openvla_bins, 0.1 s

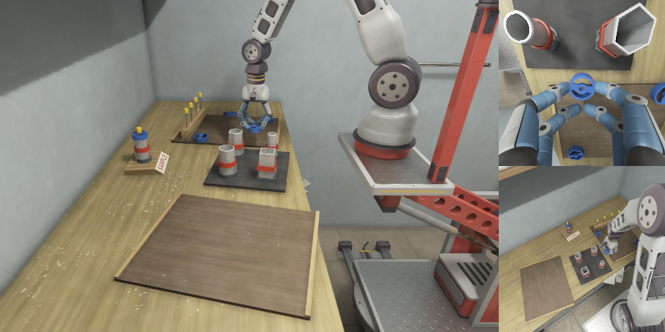R 20 -147 1186, -1 88 48, -99 -6 9, 34, tips 19 -24 146, 18 26 146, -18 9 142, -18 -9 142. Base. Camera 531, 1 -88 -48

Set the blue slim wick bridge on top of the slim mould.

135 126 114 128 123 125 39 128 128 128 128 128 128 128 128 128 128 128 128 128 128 128
